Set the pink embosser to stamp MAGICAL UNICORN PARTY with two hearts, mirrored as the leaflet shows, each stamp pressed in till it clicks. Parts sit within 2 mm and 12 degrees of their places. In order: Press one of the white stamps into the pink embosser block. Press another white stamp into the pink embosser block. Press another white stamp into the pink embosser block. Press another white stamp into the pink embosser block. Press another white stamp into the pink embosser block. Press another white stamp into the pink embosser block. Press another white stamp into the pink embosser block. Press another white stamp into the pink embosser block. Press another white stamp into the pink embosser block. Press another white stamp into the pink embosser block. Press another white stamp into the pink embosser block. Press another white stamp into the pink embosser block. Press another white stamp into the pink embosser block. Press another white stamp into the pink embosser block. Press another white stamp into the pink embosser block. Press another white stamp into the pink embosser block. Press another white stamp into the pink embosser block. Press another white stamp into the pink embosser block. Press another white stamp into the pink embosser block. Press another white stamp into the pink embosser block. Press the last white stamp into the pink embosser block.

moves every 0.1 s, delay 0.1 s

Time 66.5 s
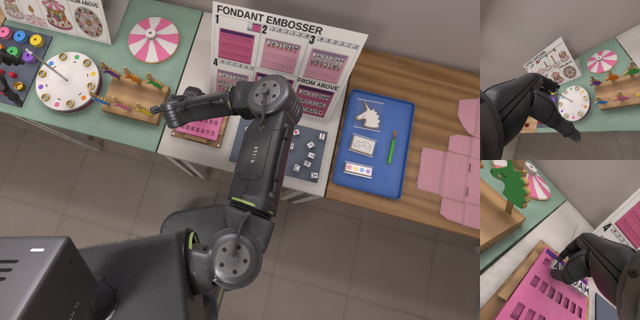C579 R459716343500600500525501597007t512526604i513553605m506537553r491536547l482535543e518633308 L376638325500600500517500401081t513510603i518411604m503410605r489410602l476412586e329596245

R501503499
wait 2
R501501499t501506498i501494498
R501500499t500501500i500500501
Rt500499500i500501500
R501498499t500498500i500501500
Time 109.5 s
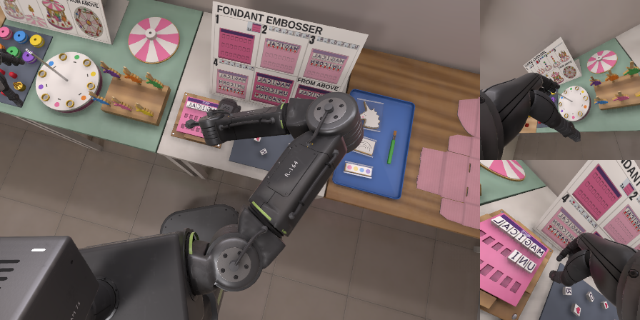C579 R489707329499600500528500596012t512522604i513557605m506536558r492534552l482533548e547624292 L376638325500600500517500401081t513510603i518411604m503410605r489410602l476412586e329597245

R564496478500503499500l500500501e551521426 Le500502501
R562498473m500501501r500500501
R559499467500503499500t501499500m500501501r500500501l500500501
R557500463
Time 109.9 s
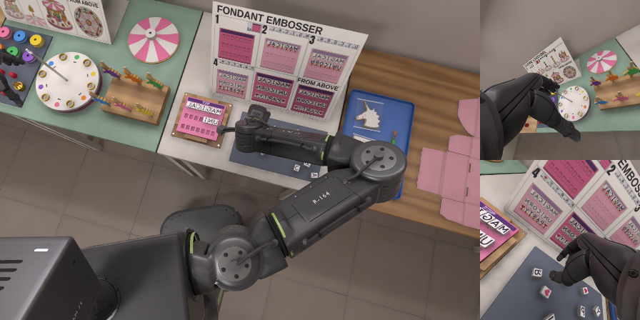C579 R510705323499600500530500595011t512522604i513557605m506535561r492533554l482533549e566630269 L376638325500600500517500401081t513510603i518411604m503410605r489410602l476412586e329597245

R552502457500503500500m500501501e519502420
R549504453e510498420
R545506449500503499500e504493421
R542508448e497493423
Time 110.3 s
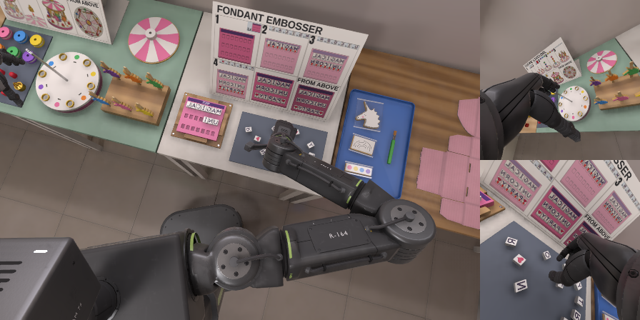C579 R529706310499600500533500594013t513521604i513557605m506536562r492533555l482533550e574632241 L376638325500600500517500401081t513510603i518411604m503410605r489410602l476412586e329597245

R536514450500502500500
R530519455
R520519469
R510514483
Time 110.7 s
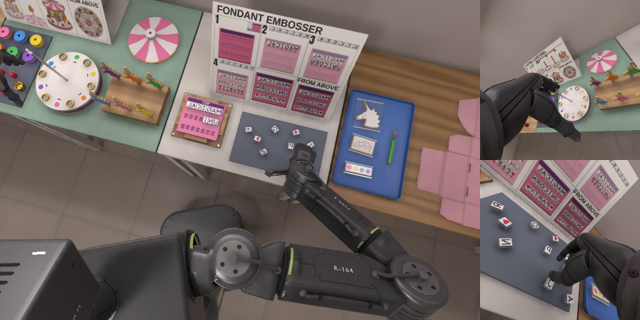C579 R542710294500600500535500594013t513521604i513557605m506537562r492533555l482533550e572629218 L376638325500600500517500401081t513510603i518411604m503410605r489410602l476412586e329597245

R503508494
hold
hold
hold
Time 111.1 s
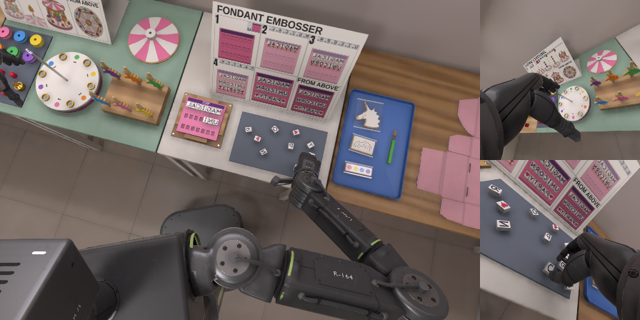C579 R545714290500600500535500594013t513521604i513557605m506537562r492533555l482533550e572629215 L376638325500600500517500401081t513510603i518411604m503410605r489410602l476412586e329597245

R499499499500501500500
hold
hold
hold
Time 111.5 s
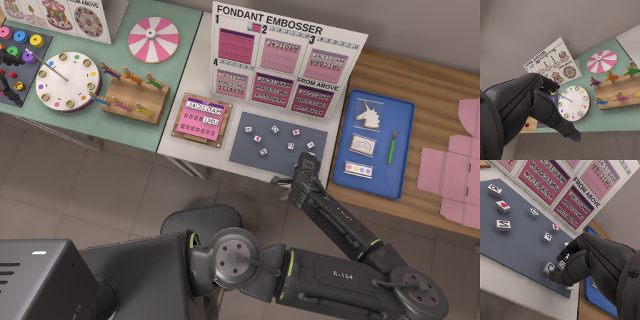C579 R544714290500600500536500593013t513521604i513557605m506537562r492533555l482533550e572629215 L376638325500600500517500401081t513510603i518411604m503410605r489410602l476412586e329597245

R500504499500501499500
R499509499500502499500e503502511
R499512499e503502516
R499512499e503501515
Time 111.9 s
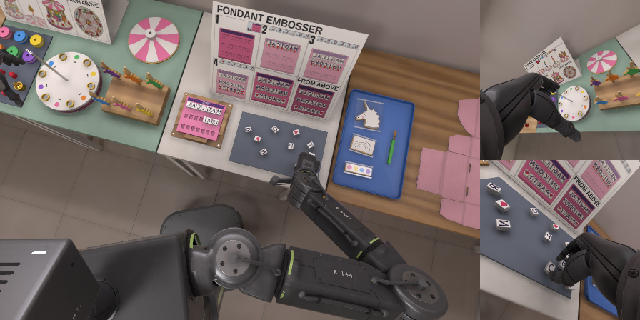C579 R544715290500600500537500593013t513521604i513557605m506537562r492533555l482533550e572630216 L376638325500600500517500401081t513510603i518411604m503410605r489410602l476412586e329597245

R500509499500501500500e503498513
R500506499e502498511
Re501498508
hold
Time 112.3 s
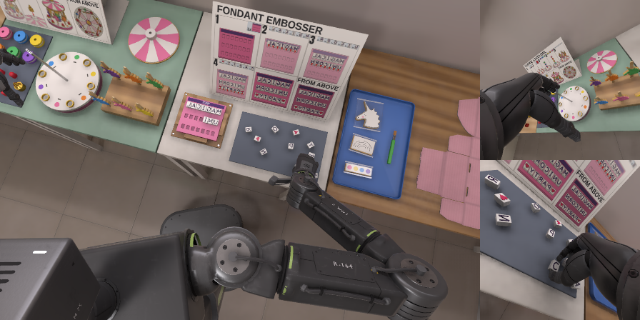C579 R544719290500600500538500592013t513521604i513557605m506537562r492533555l482533550e573629221 L376638325500600500517500401081t513510603i518411604m503410605r489410602l476412586e329597245

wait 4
R499499499
hold
hold
Rt500504500i500496500
hold
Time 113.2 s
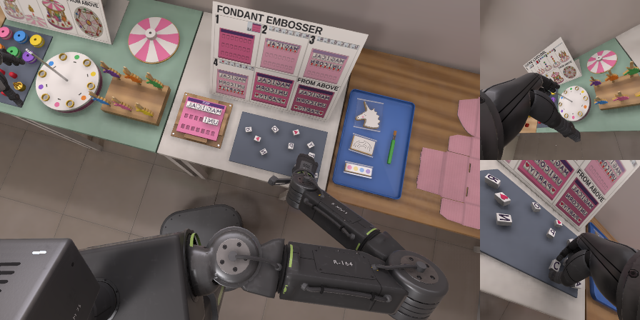C579 R544719290500600500538500592013t513521604i513557605m506537562r492533555l482533550e573629222 L376638325500600500517500401081t513510603i518411604m503410605r489410602l476412586e329597245

Ri500496500
Rt500501500
Rt500503499i501496499
Rt500508498i501491498m500500498r500501498l501500498
Rt501512496i502487496m500500497r500500497
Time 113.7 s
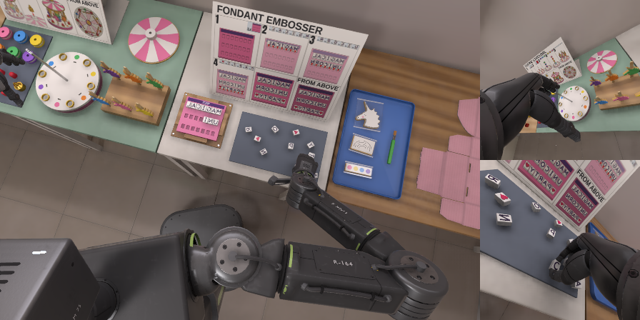C579 R544719290500600500538500592009t513524604i513554605m506537562r492533555l482533550e573629222 L376638325500600500517500401081t513510603i518411604m503410605r489410602l476412586e329597245

Ri502488496
R499498499t501513496i502488496m500500497r500500498l500500498
R499495499r500500498
R499489499501499500500t501513497m500500497r500500498l500500498e500491499 Le500500500
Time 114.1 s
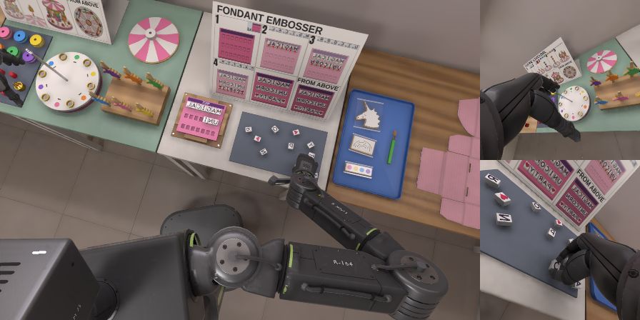C579 R544719290500600500538500592007t513525604i513553605m506537559r492533552l482533547e573629222 L376638325500600500517500401081t513510603i518411604m503410605r489410602l476412586e329597245

R498482500500498500500r500500498e499487495
R492476504500489500500e498484496
R480472512500475500500m500500498r500500498l500501498
R471474518500462500500
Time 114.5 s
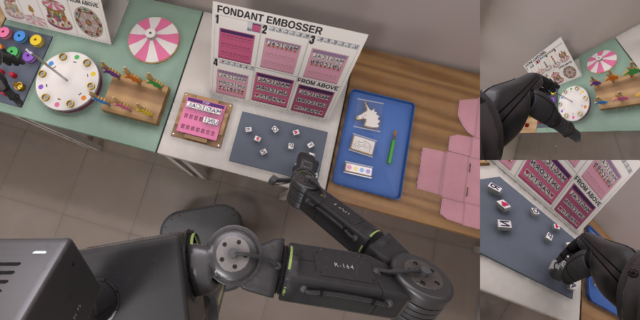C579 R543714291500600500535500594007t513525604i513553605m506537556r492533550l482533546e573626220 L376638325500600500517500401081t513510603i518411604m503410605r489410602l476412586e329597245

R465479522500455500500
R464484523501454500500m500501498r500501499l500501499
R464488523501455500500
R467491520501459501500
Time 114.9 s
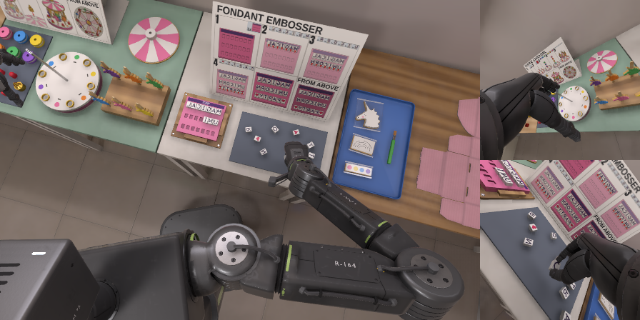C579 R533707297501600499490501600007t513525604i513553605m506537554r492533549l482534544e573620225 L376638325500600500517500401081t513510603i518411604m503410605r489410602l476412586e329597245

R471494517501463501500
R475495515500468501500r500501499l500500499
R478496513500472500500
R479497512500475500500
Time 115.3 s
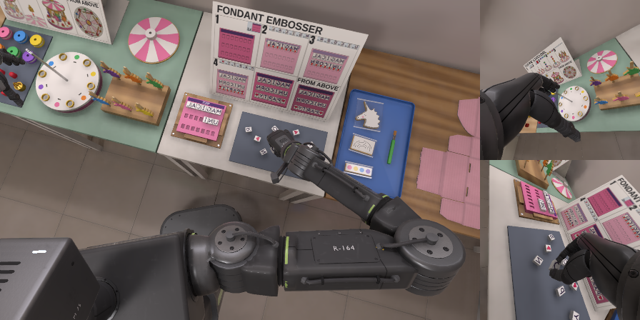C579 R523704303501600500448501586008t513525604i513553605m506538553r492534548l482535543e573616237 L376638325500600500517500401081t513510603i518411604m503410605r489410602l476412586e329597245

R479497511501476501500
R478498511501474501500
R476498513500470500500
R471498515500465500500
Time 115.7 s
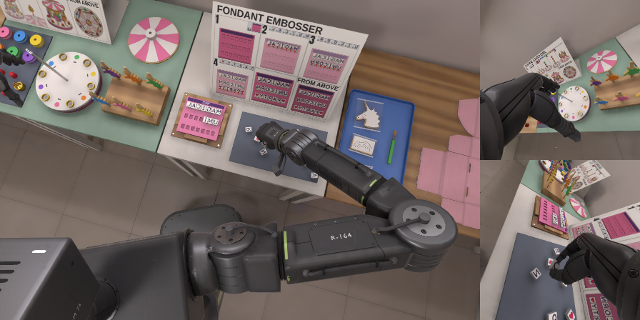C579 R516704307501600500426501567008t513525604i513553605m506538553r492535547l481535543e573619244 L376638325500600500517500401081t513510603i518411604m503410605r489410602l476412586e329597245

R466497517500459500500
R461497519500455501500
R459497520500453501500e481551548
R458498520500452501500
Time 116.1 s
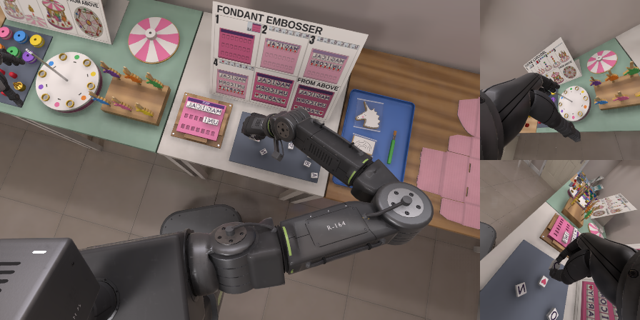C579 R506703313501600500405501530008t513525604i513553605m506538553r492535547l481535543e571632254 L376638325500600500517500401081t513510603i518411604m503410605r489410602l476412586e329597245

R458499520501452500500
R457501519501452500500e457537560
R457502519500452500500e451525562
R458502518500454500500e448509562
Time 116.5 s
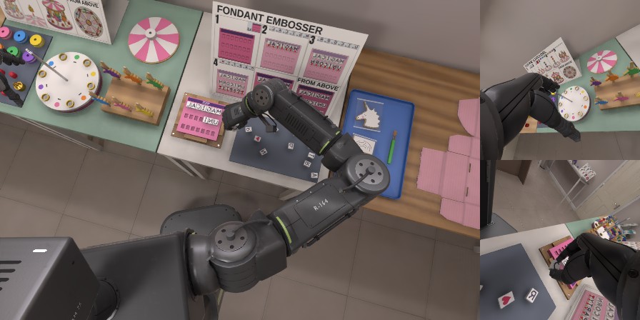C579 R492703320500600500403500476008t513525604i513553605m506538553r492535547l481535543e561648272 L376638325500600500517500401081t513510603i518411604m503410605r489410602l476412586e329597245

R461502516500457500500e449495557
R463503514501460499500e448478555
R464505514501460499500t502513496r499501500e442464554
R465506514501461499500e433456552
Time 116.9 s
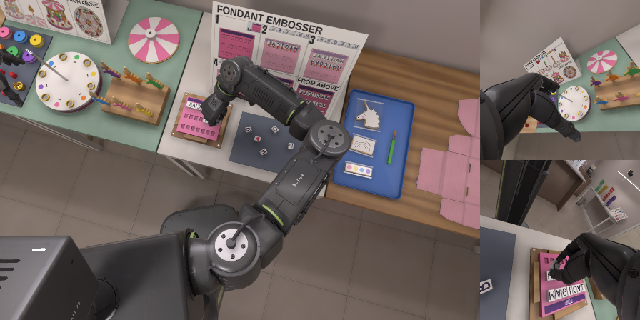C579 R477705326500600499431499427008t513525604i513553605m506538553r492535547l481535543e539645296 L376638325500600500517500401081t513510603i518411604m503410605r489410602l476412586e329597245

R467508515501462500500e425456546
R474511513501469500500e432467533
R482514510501478500500e447483520
R491513505501487499500e466494510
